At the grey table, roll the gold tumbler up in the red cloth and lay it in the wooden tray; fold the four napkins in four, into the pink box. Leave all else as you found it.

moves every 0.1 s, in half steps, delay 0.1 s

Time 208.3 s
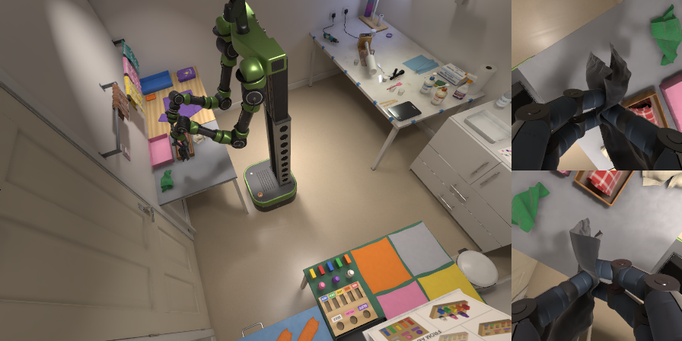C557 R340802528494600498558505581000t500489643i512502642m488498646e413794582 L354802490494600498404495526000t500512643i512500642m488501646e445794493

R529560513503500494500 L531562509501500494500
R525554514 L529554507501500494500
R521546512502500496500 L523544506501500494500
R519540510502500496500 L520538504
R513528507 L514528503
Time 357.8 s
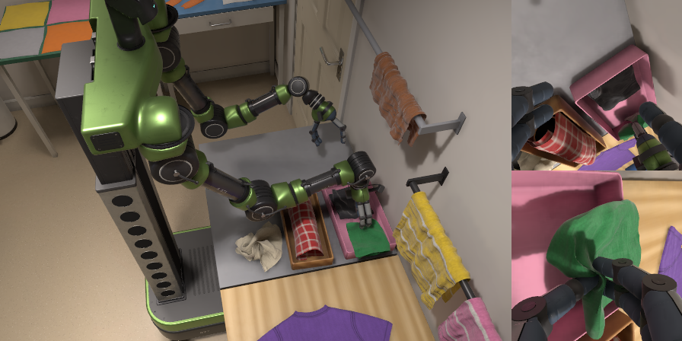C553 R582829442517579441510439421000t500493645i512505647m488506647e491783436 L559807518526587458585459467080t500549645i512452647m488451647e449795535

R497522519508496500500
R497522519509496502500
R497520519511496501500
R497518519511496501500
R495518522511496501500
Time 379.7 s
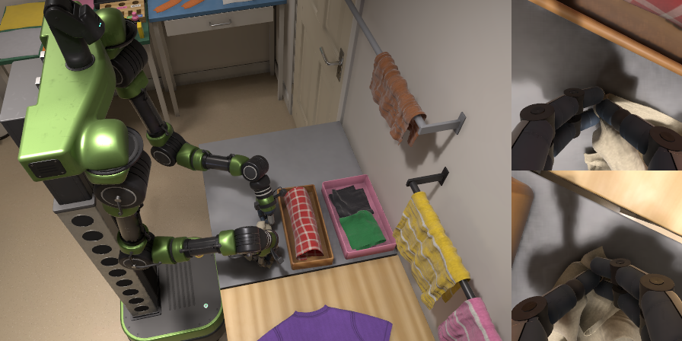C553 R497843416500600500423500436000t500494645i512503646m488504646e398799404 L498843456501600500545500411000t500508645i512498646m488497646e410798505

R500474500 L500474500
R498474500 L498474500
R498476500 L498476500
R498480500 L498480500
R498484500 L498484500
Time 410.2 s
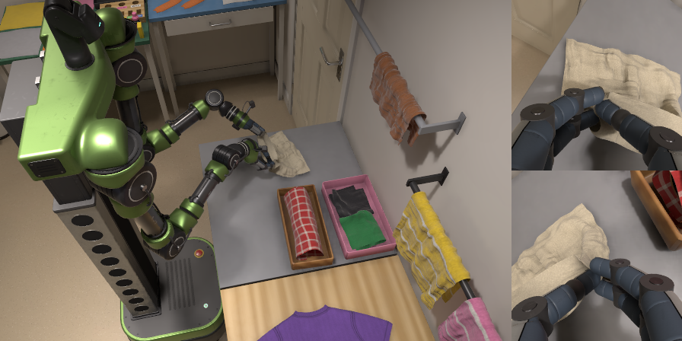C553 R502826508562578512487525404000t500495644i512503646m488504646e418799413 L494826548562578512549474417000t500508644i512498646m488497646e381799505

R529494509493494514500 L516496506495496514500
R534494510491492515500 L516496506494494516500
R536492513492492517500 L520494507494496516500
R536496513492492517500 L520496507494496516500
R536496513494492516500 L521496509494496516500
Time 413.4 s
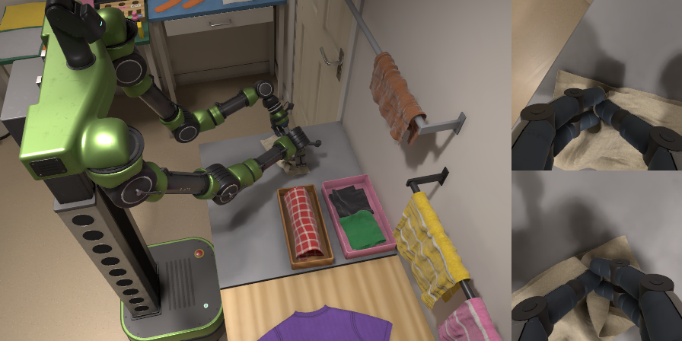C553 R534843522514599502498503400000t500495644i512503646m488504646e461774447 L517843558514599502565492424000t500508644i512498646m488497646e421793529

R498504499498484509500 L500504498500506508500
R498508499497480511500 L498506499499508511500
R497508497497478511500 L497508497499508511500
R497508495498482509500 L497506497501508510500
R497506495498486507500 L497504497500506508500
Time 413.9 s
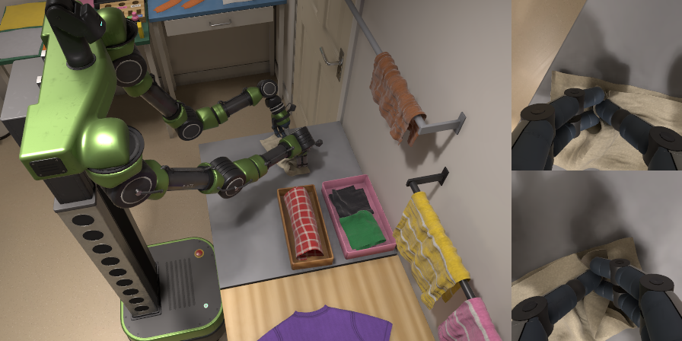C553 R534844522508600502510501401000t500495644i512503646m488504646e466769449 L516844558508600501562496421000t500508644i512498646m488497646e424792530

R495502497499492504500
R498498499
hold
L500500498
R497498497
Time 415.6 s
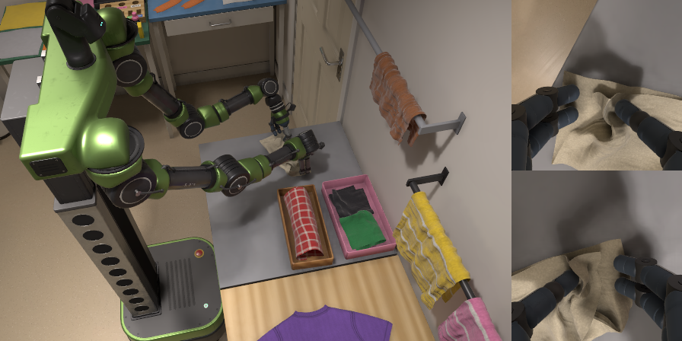C553 R535845519505600501516500401032t500475645i512524647m488524646e469767449 L515845561506600501560498420033t500526646i512476647m488476647e426791532

R500498492
R499498494 L498498500
hold
hold
R497490495500502498500 L496490501
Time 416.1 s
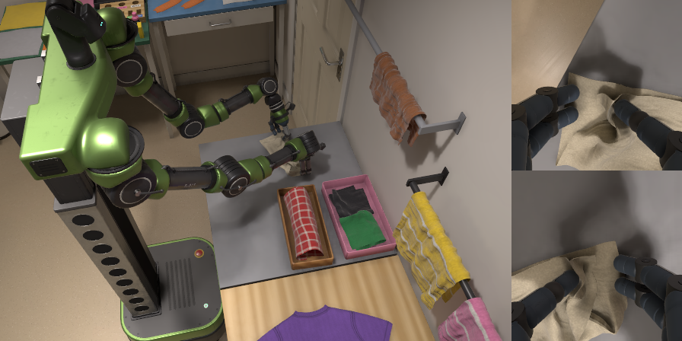C553 R535845518505600501516500401032t500475645i512524647m488524646e469767448 L515845562505600501560498420032t500525646i512476647m488476647e426791532

R496482493500504498500 L494484501500498500500
R496472491501506498500 L493474504500496500500
R495464487501506498500 L490466502500494498500
R494454485501508498500 L488454503501494498500
R494446483501512496500 L488446501501494496500
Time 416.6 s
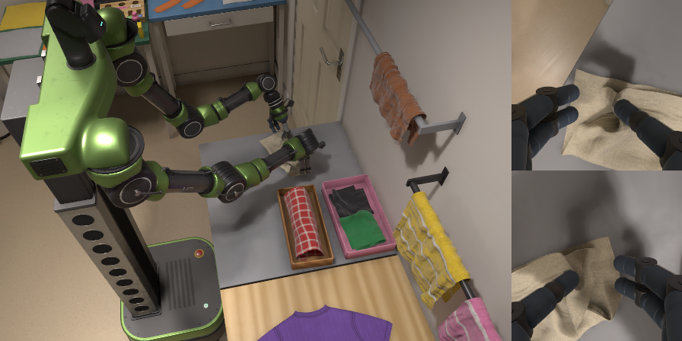C553 R535840516506600501513501401032t500475645i512524647m488524646e466771446 L514841563506600501562497421032t500525646i512476647m488476647e425791532

R491442482502514493500 L487440499501492496500
R487440481502514493500 L489440497499492494500
R485440481502514493500 L488440495500492494500
R483440482502514493500 L490440492500492492500
R481442482504516491500 L491440490502492491500
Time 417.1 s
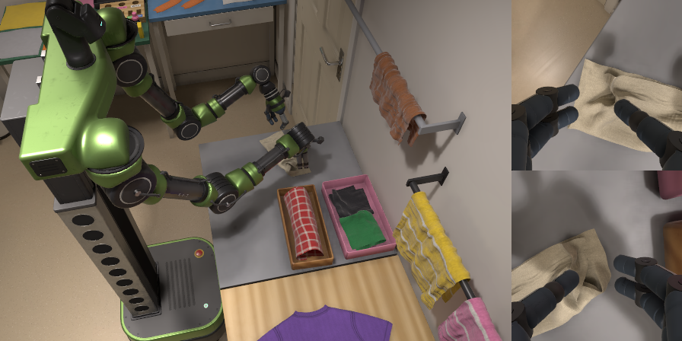C553 R533828513511599502502502400032t500475645i512524647m488524646e460778441 L511828563510599502566495425032t500525646i512476647m488476647e422793531

R479442483504516491500 L490440486501494489500
R477442483505516488500 L490440484501494489500
R475444484505516488500 L491442482501494487500
R478452485503514489500 L492450484501494487500
R481458488504512491500 L494458485501494489500
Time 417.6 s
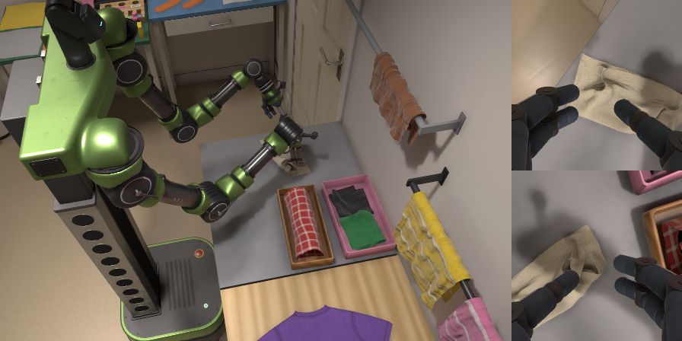C553 R529815509520598504491506401032t500475645i512524647m488524646e452785437 L510815560518598504569490428032t500525646i512476647m488476647e419794529

R483468492502510493500 L495466487500496492500
R486476493503508495500 L497476488500498494500
L498486492
hold
hold
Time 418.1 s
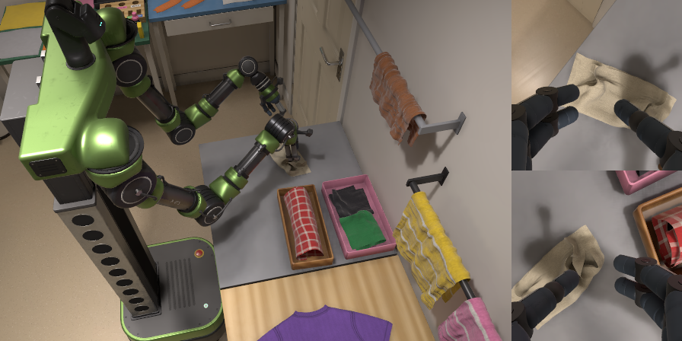C553 R526810508524597505485508402032t500475645i512524647m488524646e448787435 L509810558524597505570486430032t500525646i512476647m488476647e417795528

hold
R499502502500498500500i500499500 L500502498500502502500t500495500i500505500m500505500
R500506506498494500500t500505499i500496499m500497500 L501508498501504504500t500494500
R499514513499490502500t500502500i500498500m500498500 L503518497501508506500i500505500m500505500
R498520517497488503500t500507498i500494499m500495499 L506524499500512508500t500495498i500503499m500503499
R500528523495484505500t500499500i500500501m500499500 L508532498501516510500t500490496i500508497m500508497
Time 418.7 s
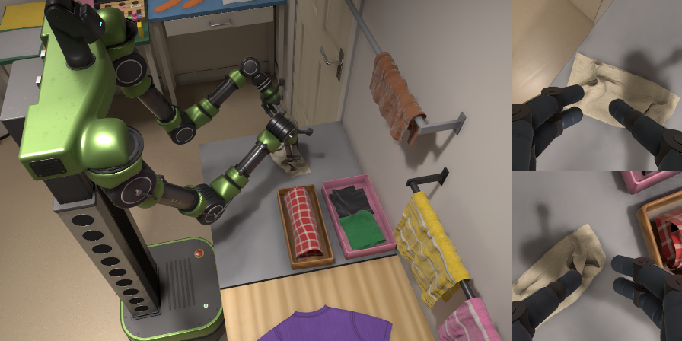C553 R526811510523597505488507401027t500478645i512522646m488522646e449786436 L510812558521598504568488428022t500520646i512480647m488480647e418795528

R501534527495482505500i500501500 L510538499501518510500t500500499i500501500m500501500
R501538529495480505500t500497501m500502501 L512542497501520512500t500503501
R501540527495478505500 L510544498501520512500t500505502
R500540525495478505500m500501500 L511542495501518510500
R500542525495478505500 L509544496501516510500
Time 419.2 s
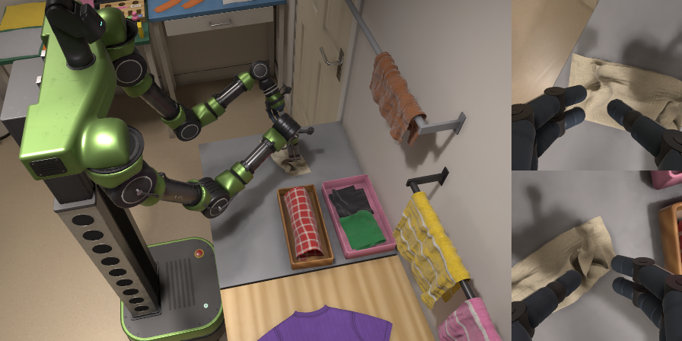C553 R527820516519598503503503400028t500477645i512522646m488522647e453783440 L512821558513599502558494419019t500519645i512482646m488482646e423793530

R500542523497478505500 L509542496501514510500
R502542522498478507500 L507542496501514510500
R502544518498480507500 L507544496500512508500
R502546516496480507500 L507544494500510508500
R502546516496480507500 L508544492500510506500
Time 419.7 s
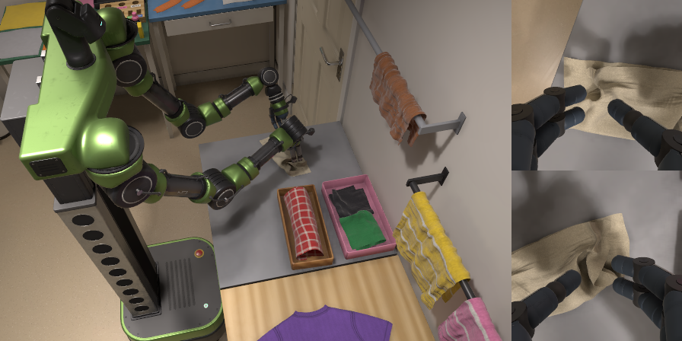C553 R527830522513599503519500402028t500477645i512522646m488522646e458778445 L514831558505600501549498413020t500519645i512482647m488482647e427791532

R504544516498478507500 L506542490500510506500
R503540512498480507500 L506538490500508506500
R502534508499484504500 L504532493
R501526504499488504500 L502524493500504502500
R499518502 L500516494500502502500
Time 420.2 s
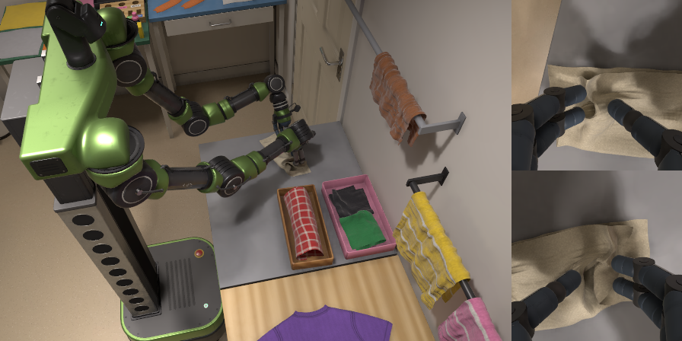C553 R528839525508600501533499406028t500477645i512522646m488522646e464770450 L516840556501600500544500410020t500519645i512482647m488482647e430789533

R498508499500496502500 L499508496
R497502497500498500500
hold
hold
R498498499
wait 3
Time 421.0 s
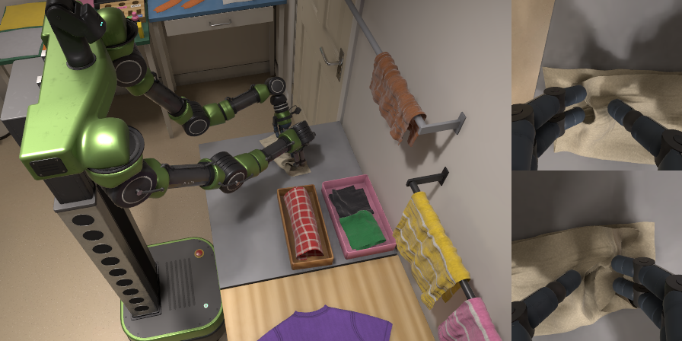C553 R528842525507600501536499407028t500477645i512522646m488522646e467766452 L516842556500600500543500410020t500519645i512482647m488482647e431789533

R498506499 L499506496
R498514499 L499510496
R498520499 L500510498
R498518499 L500506498
R497514497 L498500499
hold
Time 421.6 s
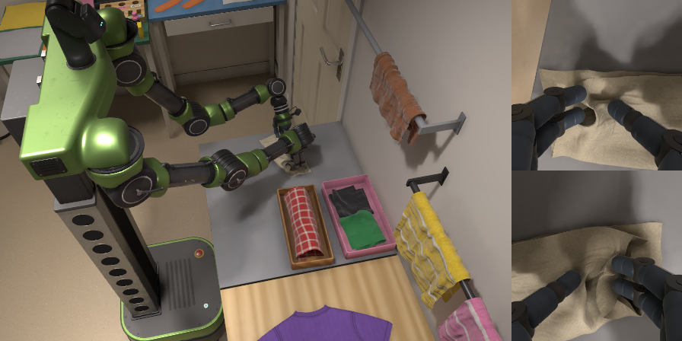C553 R528845525507600501536499407028t500477645i512522646m488522646e468765453 L516844556500600500543500410020t500519645i512482647m488482647e431789533

R497502497
R497502497 L500500498
hold
Ri500501501m500500501 L500500498
hold
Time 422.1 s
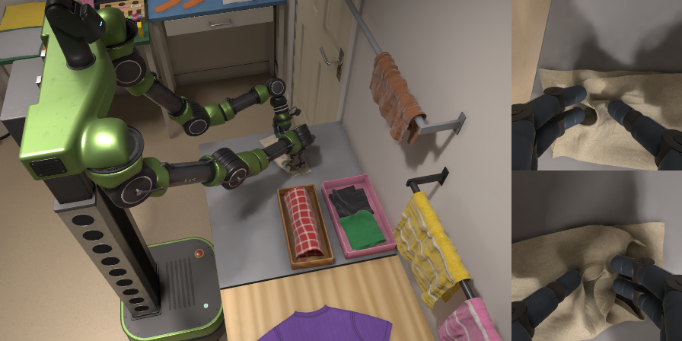C553 R528846525507600501536499407028t500477645i512521646m488522646e468764453 L516844556500600500543500410020t500519645i512482647m488482647e431789533

Lt500500501
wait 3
Lt500500499
Rm500501501
hold
Rt500499501i500501500m500502501 Lt500501500i500499500m500499500
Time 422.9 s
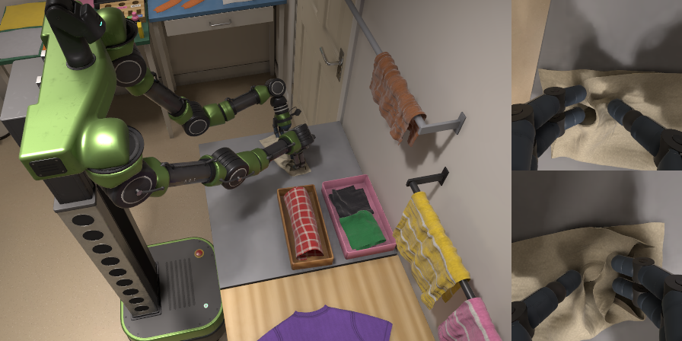C553 R528846525507600501536498407028t500477645i512522647m488522647e468763454 L516844556500600500543500410020t500519645i512482647m488482647e431789533

R499500494t500491500i500509499m500512500 L498500500t500509500i500491500m500491500
R498500492t500487500i500513500m500518500 L497500503t500514500i500486500m500486500
R499500490t500487500m500519500 L497502505
R499500490t500489500i500507500m500516500 L495500505
R499502490i500504500 L495500505
R499500490i500502500 L495500503
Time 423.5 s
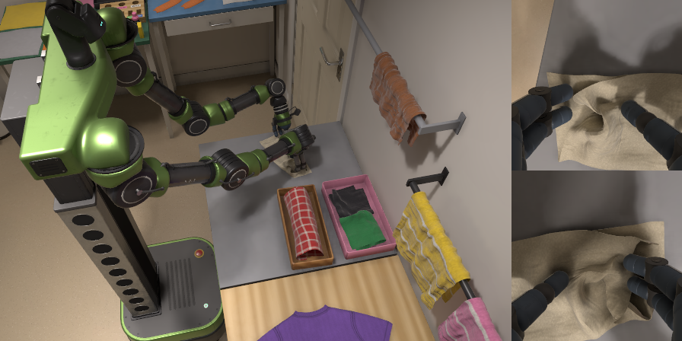C553 R528846525507600501536499407054t500464646i512533647m488538646e468764453 L516845557500600500543500410046t500532645i512469647m488469647e431789533

R499500488t500500499i500498500m500503500 L495500503
R501502487t500510499i500492499m500493500 L495500505
R501502487t500520496i500486497m500484498 L495500505
R501500489t500527493i500480495m500477497 L495500505
R500500492t500518495i500485497m500483497 L497500503
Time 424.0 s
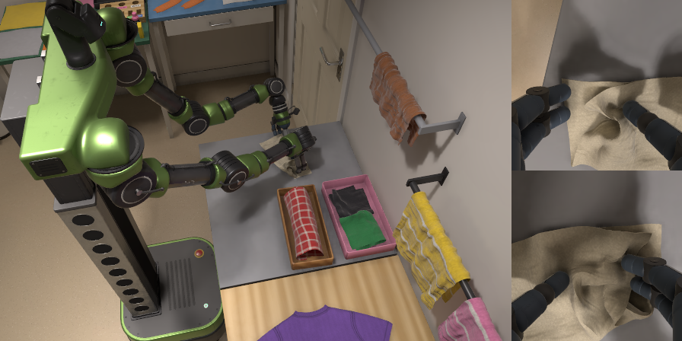C553 R529846523507600501536499407046t500469644i512528646m488536646e468765452 L515845558500600500544500410048t500533645i512468647m488468647e431789533

R499500494t500507499i500492499m500491499 L496500501
Rt500500503i500497502m500497501 L498500499
Rt500496504i500500502m500500502
Ri500501502m500501502
hold
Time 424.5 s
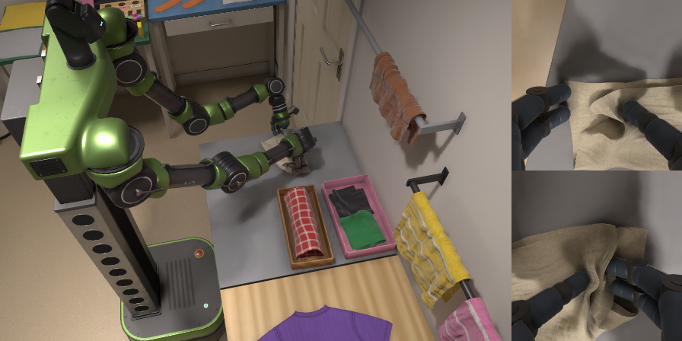C553 R529846522507600501536499407016t500485642i512515644m488520644e468766451 L515846559500600500543500410048t500533645i512468647m488468647e431789534

Rt500498501
Rt500498501 Li500501500m500501500
Ri500501501 L500494498498500499500t500495500i500505500m500505500
R497498497504500501500t500497501i500503501m500501501 L498486499495502497500
R497498497507500502500t500496501i500504501 L498476499493502496500i500505500m500505500
R499496496512498505500t500496501i500504500m500501501 L498468499491502496500t500495500i500505500m500505500
R499496496512498505500t500497501 L497466497488500495500t500495500i500505500m500505500
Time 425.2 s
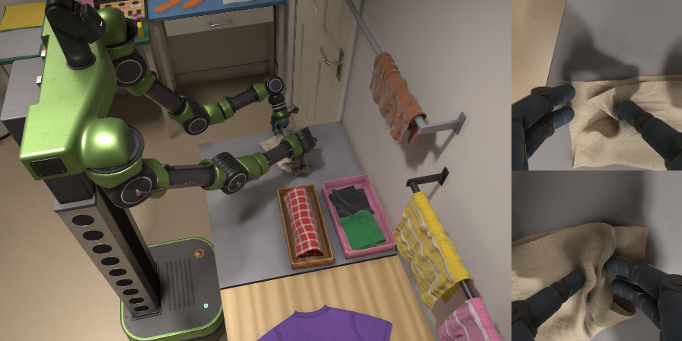C553 R529846522506600503536500407021t500480645i512518646m488520645e468766451 L515844559501600498543497410039t500529645i512472647m488472647e430789534

R499496496514498505500t500499501m500501502 L499468496486500495500t500496499i500503499m500503499
R497496497514500505500 L499476494486500493500t500488496i500510497m500510497
R497496495514500505500i500501501 L500484492486500493500t500496499i500504499m500504499
R497496495514500507500m500501501 L499492488486500493500t500491497i500508498m500508498
R497496495514498507500 L502496483486500493500t500505503i500496502m500496502
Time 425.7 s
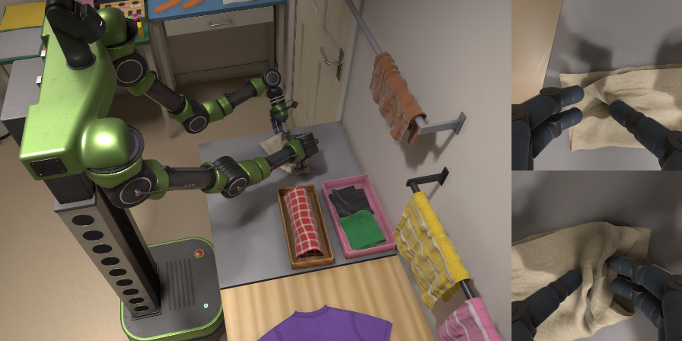C553 R529845522502599512536510407026t500478646i512521646m488521647e468768448 L515838558506599488542487410020t500519643i512481645m488481645e430788536

R499496496514498507500 L503498481486500493500
R499496496514500505500 L503498479486500493500
R499494496514500505500m500502501 L501502481488500495500
R497494497514500505500 L501508487488500495500
R497494497512498505500 L500514492490500494500
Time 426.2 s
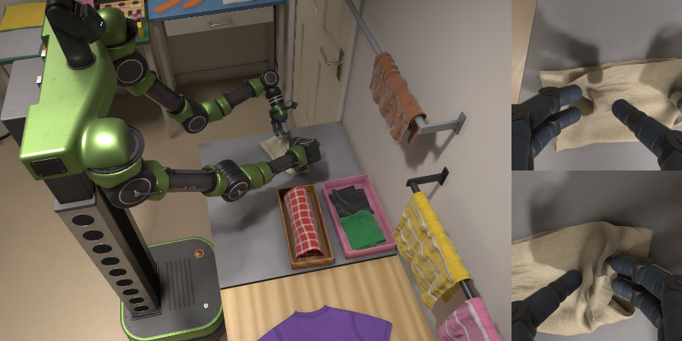C553 R529845522498598522536521409026t500478646i512521647m488521647e469769445 L516838554511597478541475412028t500523646i512478647m488478647e429789536

R497496497509500504500m500500499 L500520498491500496500
R499496496509500504500 L498522500
L498518500498500499500
L498510499
L498504499
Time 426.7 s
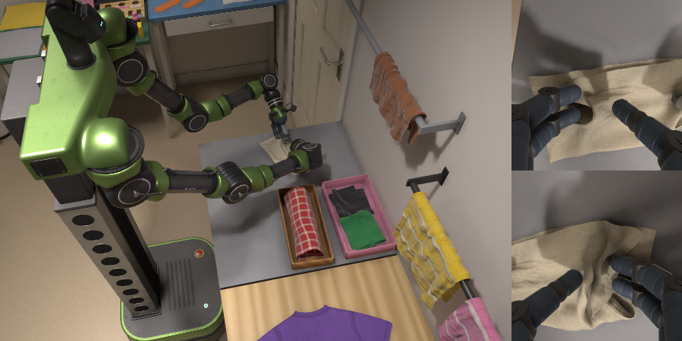C553 R529844522494596529535529411026t500478646i512521647m488521647e470769444 L516842554513595472541469414029t500523646i512478647m488477647e429788537

hold
hold
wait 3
R498500499 L500500498
R496504499 L500502498
R496506499 L500504498
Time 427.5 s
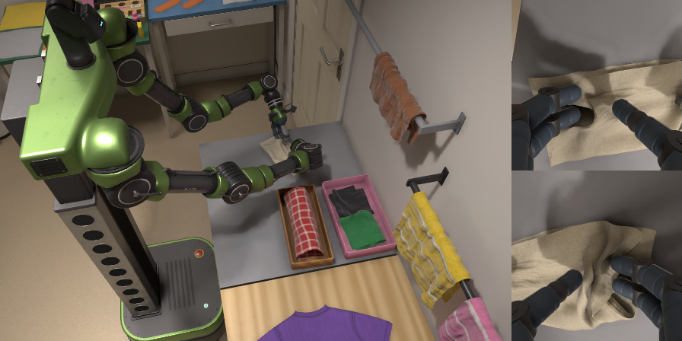C553 R529844522494595529536529411026t500478646i512521647m488521647e470769444 L516843554513595472540469414029t500523646i512478647m488477647e429788537

R496506499 L498504499
R497506497
R497504497m500501501
R497502495i500501500
hold
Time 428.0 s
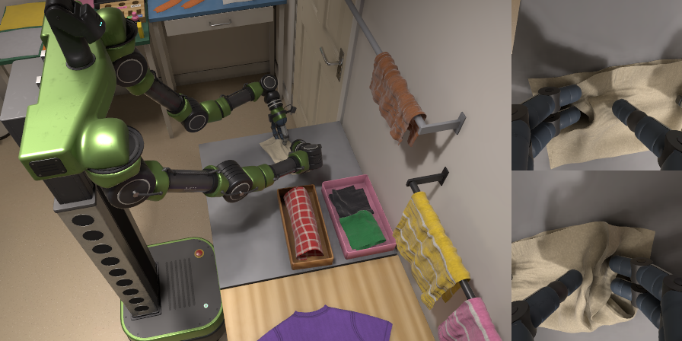C553 R529845522494595529535529411025t500478646i512520646m488520646e471768444 L516844554513595472540469414029t500523646i512478647m488477647e429788537

Ri500502500
R495500497m500503502 L499500496
Rm500504502
Ri500502501
Ri500501501
Rm500504501
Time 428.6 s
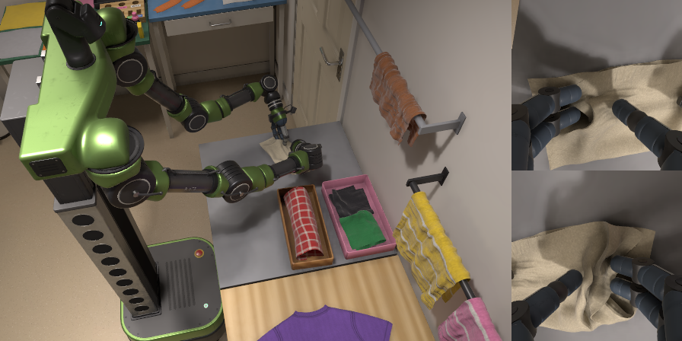C553 R529845522494595529536529411025t500478646i512521647m488520647e471768444 L516844554513595472540469414028t500523646i512478647m488477647e429788537

R497502497502500501500 Li500499500
Rm500505501
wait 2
R497502495 L498498500
R498502490
R499502488 L497500505
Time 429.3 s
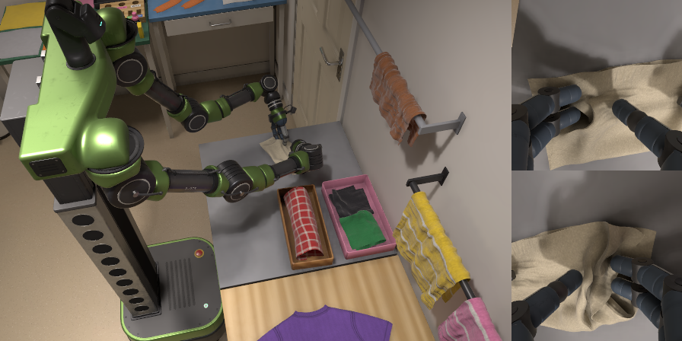C553 R529845522494595530535530412026t500478646i512521647m488520646e471768444 L516844554513595472540469414029t500523646i512477646m488477647e429788537

R500504484m500505502 L498502507i500498500
R499504482 L496502509
R501504481i500501500 L496502509
R501506481 L496502509
R501506481m500506502 L496502509i500497501m500498500
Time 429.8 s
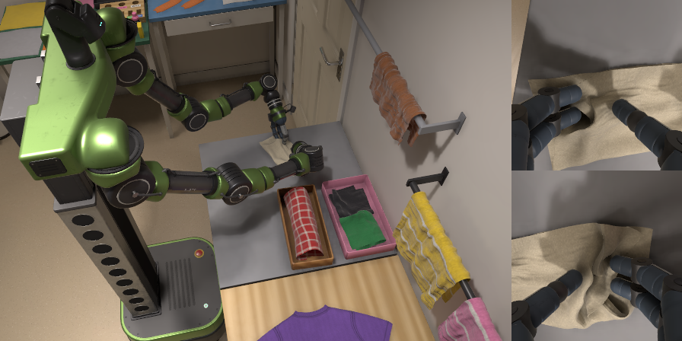C553 R530845520494595530535530412025t500478646i512521647m488520646e471769443 L515845555513595472540469414028t500523646i512478646m488478646e429788538

R501506481i500501500m500507502 L494502510
R501506479m500508502 L494504510
R501506479i500502500m500509502 L494504508i500496502m500497501
R501506481 L494504508i500495502
R501506481m500510503 L494504510i500494502m500496501
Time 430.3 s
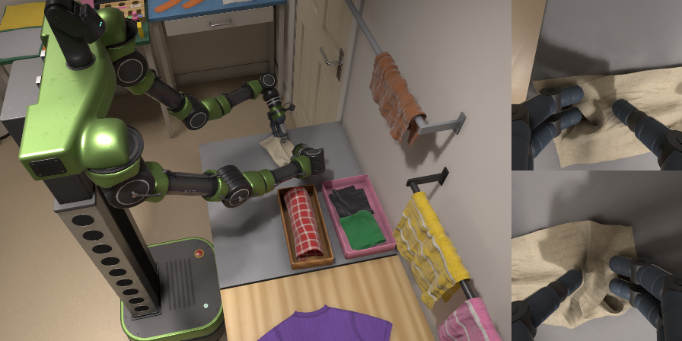C553 R531845517494595530535531412024t500478646i512520646m488518646e471770441 L515845558513595472540469414027t500523646i512480646m488479646e430787539

R503506481i500503501m500511503 L494504510i500493502m500495501
R501508481m500512503 L494504510i500492502
R501508481m500513503 L496504507m500494502
Ri500504502m500514503 Li500491503m500494502
R499506488i500505502m500515503 Li500490502m500493502
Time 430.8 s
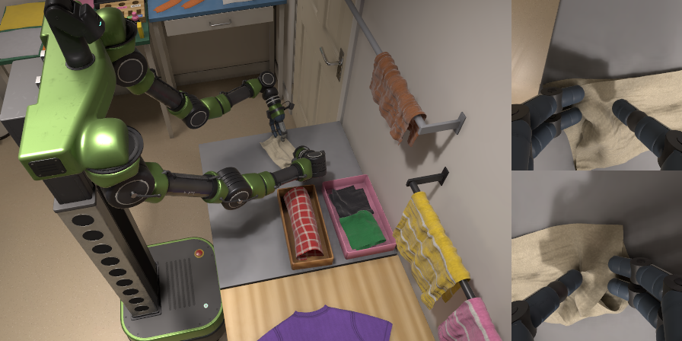C553 R532845515494595531535531412023t500478646i512519646m488517646e471771439 L514845560513595472540469414026t500523646i512480646m488479646e430787540

Rm500516503 Li500490503
Ri500506502m500516504 Li500489503
Ri500506502m500516504 Li500489503m500492503
Ri500507502m500517504 Li500488503
R497506495 L498504499
R498504499m500517503 L499502496i500488503m500492502
R496498499m500518503 L499496494m500491502
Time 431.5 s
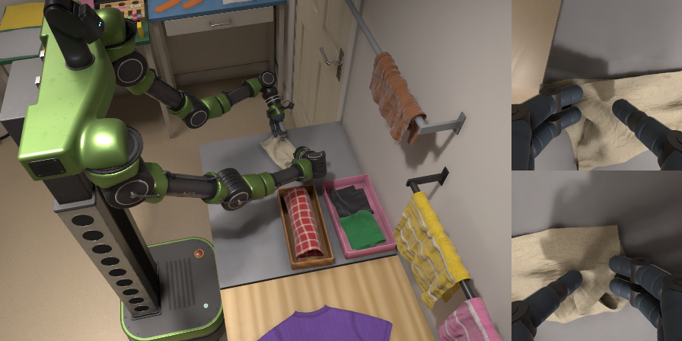C553 R532845514494595531535531412025t500478646i512520647m488519646e471771439 L514845560513595472540469414027t500523646i512479646m488478647e430787541

R496490501i500506501 L498490492i500488502
R496480499 L499482494m500493501
R496470499i500501500m500512502 L499472494m500496500
R495460497i500497499m500505501 L499462496i500498500m500503499
R497452497i500495499m500492499 L499456494i500507499m500506499
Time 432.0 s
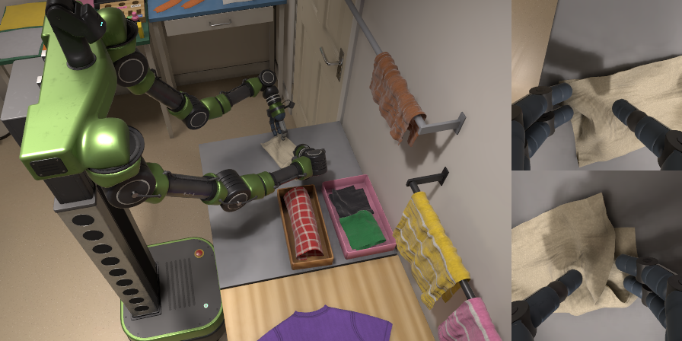C553 R532842515494595530535530411035t500478646i512526648m488534649e469773439 L514842559513595472540469414037t500523646i512468649m488470648e429788540

R497448497500502498500m500487498 L499452494i500509498
R497448495498504499500m500487498 L499452494500498500500i500508498m500504499
R496446493495508497500 L498452492502496500500
R498446490495514497500m500496499 L500452492504494501500
R497448488493520496500 L501452489506490500500i500501500
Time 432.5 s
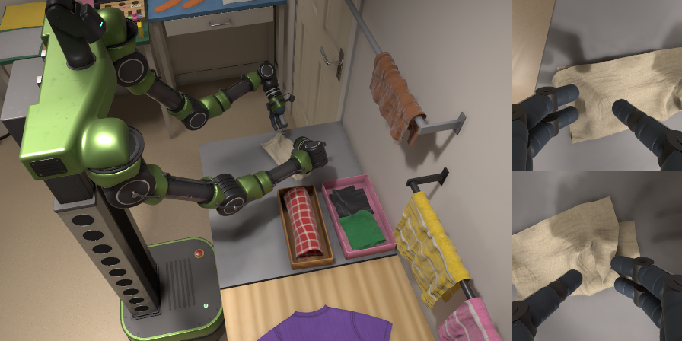C553 R532831514495596529534529410027t500478646i512521647m488523647e466776437 L514832559514595472541469414030t500523646i512476647m488476647e429788539

R499448486492524494500 L501452487508488500500
R498450482490528492500 L500452484510486499500
R498450482489530490500 L500452484512484499500
R497454480487532491500 L500454484513480501500
R499456480487532491500 L501454481515478500500
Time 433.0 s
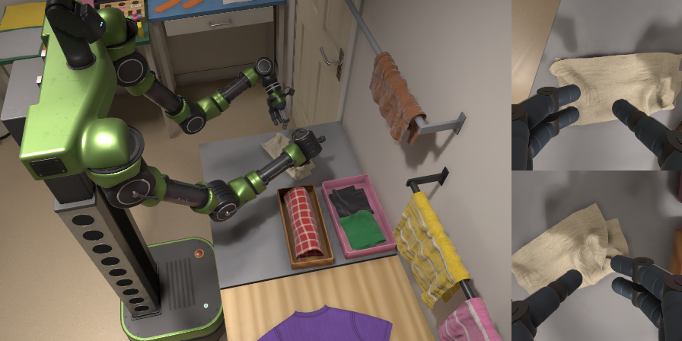C553 R532820511505597522518521404026t500478646i512521647m488521647e460781435 L515822556516597480549475417029t500523646i512477647m488477647e426790536

R499462480487534491500 L501456479515476500500
R499464480487534489500 L501454479516476500500
R498468482487532491500 L501458479517476502500
R499472482490528492500 L501464481515478502500
R499478486492522494500 L502472483513482501500
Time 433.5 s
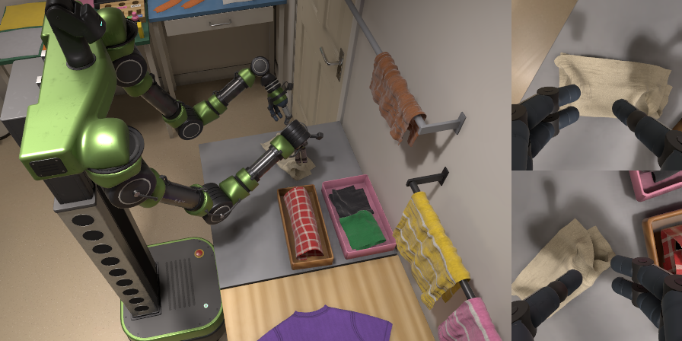C553 R532812507516598510494511401026t500478646i512521647m488521647e455784435 L515812553517598495564485424029t500523646i512477647m488477647e424792531

R499484488495516495500 L501478487510486499500
R498488492495510497500 L500486492
L499492494
L497498497500498500500
hold
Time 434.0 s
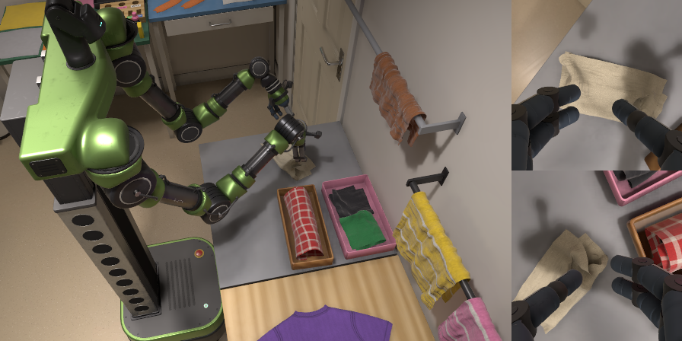C553 R532808505520598503482507402026t500478646i512521647m488521647e453785436 L516808551517599503571490430029t500523646i512477647m488477647e424793528

hold
hold
R500496498 L500494498
R500488498e502488500 L500486498e502488501
R500476498e500476500 L500474498e502476501
R498462499e500462500 L497462497e502462500
